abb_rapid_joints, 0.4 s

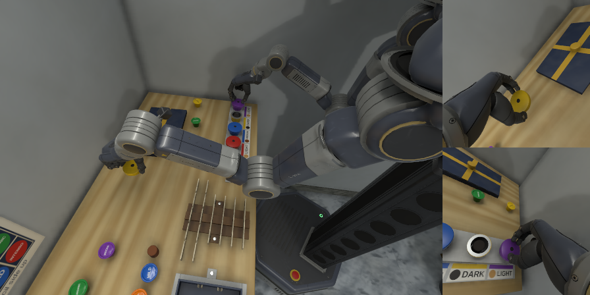R joints -5 16 -11 99 -2 -77 8, 511 -91 69, 2 0 -100, 99 17 2, 26, tips 15 26 124, 24 67 125, 6 66 125, -10 40 66, -21 39 59. L joints 17 33 17 85 6 -82 -24, 548 412 109, 1 1 -100, -98 -17 -2, 51, tips 15 -12 125, 24 -77 126, 6 -77 126, -10 -42 57, -21 -41 53. Torso joints 565. Base. Camera 162 528 595, 36 -53 -77, -80 -60 4
T_ROB_R: MoveAbsJ [-5.5,16.2,-11.3,98.8,-1.6,-77.0,7.6], vmax, fine, tool0;
T_ROB_R: g_MoveTo 25.8;
T_ROB_R: Set_thumb [15.4,25.7,124.5];
T_ROB_R: Set_index [23.9,66.6,125.3];
T_ROB_R: Set_middle [6.4,66.5,125.2];
T_ROB_R: Set_ring [-10.0,40.1,65.6];
T_ROB_R: Set_little [-21.1,39.0,59.2];
T_ROB_L: MoveAbsJ [17.3,33.0,17.1,85.4,5.6,-82.2,-23.8], vmax, fine, tool0;
T_ROB_L: g_MoveTo 50.7;
T_ROB_L: Set_thumb [14.9,-11.7,124.6];
T_ROB_L: Set_index [23.9,-77.5,125.5];
T_ROB_L: Set_middle [6.2,-77.4,125.8];
T_ROB_L: Set_ring [-9.8,-42.2,57.4];
T_ROB_L: Set_little [-21.4,-41.0,52.6];
Set_torso [564.5];
Set_base [0.0,0.0,0.0];

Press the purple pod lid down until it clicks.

T_ROB_R: MoveAbsJ [-5.4,15.2,-11.3,97.4,-1.8,-74.9,7.7], vmax, fine, tool0;
T_ROB_R: g_MoveTo 26.9;
T_ROB_R: Set_thumb [15.4,26.1,124.1];
T_ROB_R: Set_index [23.9,67.8,125.1];
T_ROB_R: Set_middle [6.4,67.7,125.1];
T_ROB_R: Set_ring [-10.0,40.1,66.7];
T_ROB_R: Set_little [-21.5,39.2,59.9];
T_ROB_L: MoveAbsJ [17.3,33.1,17.0,85.1,5.5,-82.0,-23.7], vmax, fine, tool0;
T_ROB_L: g_MoveTo 36.1;
T_ROB_L: Set_thumb [16.0,-19.0,123.6];
T_ROB_L: Set_index [23.6,-74.6,124.8];
T_ROB_L: Set_middle [6.2,-73.9,125.2];
T_ROB_L: Set_ring [-9.9,-41.5,57.9];
T_ROB_L: Set_little [-21.0,-40.3,53.2];
